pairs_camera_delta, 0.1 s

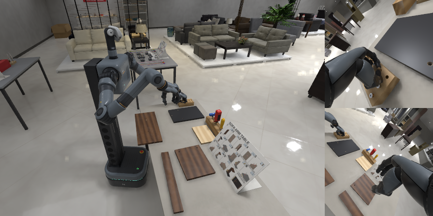R 46 -39 1036, 2 83 56, 86 -30 41, 41, tips 17 18 123, 26 76 124, 6 75 124, -15 76 121. L 241 -61 1945, 1 83 56, -99 -8 13, 0, tips 17 -36 107, 25 -55 108, 6 -44 65, -13 -42 59. Base. Camera 1799, -1 -83 -56

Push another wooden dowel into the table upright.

R: position x=+0 y=+0 z=+0 grip=+1 thumb thumb_x=+0 thumb_y=+0 thumb_z=+0 index index_x=+0 index_y=+0 index_z=+0 ring ring_x=+0 ring_y=+0 ring_z=+0 | L: position x=+1 y=-4 z=-3 rotation rx=+0.0 ry=+0.1 rz=-0.1 thumb thumb_x=+0 thumb_y=-1 thumb_z=+0 index index_x=+0 index_y=+2 index_z=-1 middle middle_x=+0 middle_y=+0 middle_z=+1 ring ring_x=+0 ring_y=-1 ring_z=+0 | base forward=+0 left=+0 turn_left=+0.0
